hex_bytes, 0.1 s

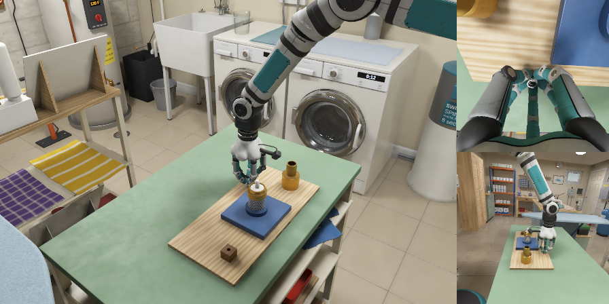R 46 690 933, 0 100 0, -100 0 -3, 13, tips 0 -15 147, 14 -4 146, 8 11 148, -8 12 148, -15 -5 147. Base. Camera 730, -1 54 84, 100 2 0

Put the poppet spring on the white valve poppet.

8028007C3803800768FFF8008008008008008008008008008008008007EC7F880F800800800
